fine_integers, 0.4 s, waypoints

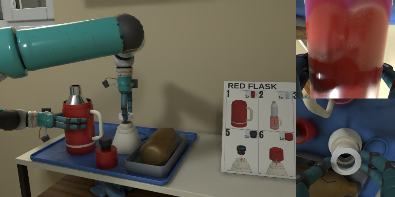R 519 -325 138, 0 1 -100, 93 36 1, 45, tips 0 -32 145, 12 31 147, -12 30 147. L 451 -162 126, 72 -68 -14, 69 73 1, 104, tips 0 61 146, 12 -61 147, -12 -60 147. Base. Camera -357 -781 431, 90 38 -23, 38 -92 -3
51914,-32470,13835,-17719,-25886,-178,4536,0,-3197,14538,1151,3098,14660,-1151,3000,14656,45143,-16204,12568,6527,16120,-5514,10368,0,6067,14559,1152,-6063,14660,-1151,-5960,14688,0,0,0

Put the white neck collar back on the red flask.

50933,-30319,28282,-17705,-25877,-160,3037,0,-1422,14119,1152,1606,14352,-1151,1608,14356,45162,-16196,12481,6533,16114,-5505,8876,0,1742,14226,1151,-2549,14589,-1151,-2370,14597,-11,-10,0
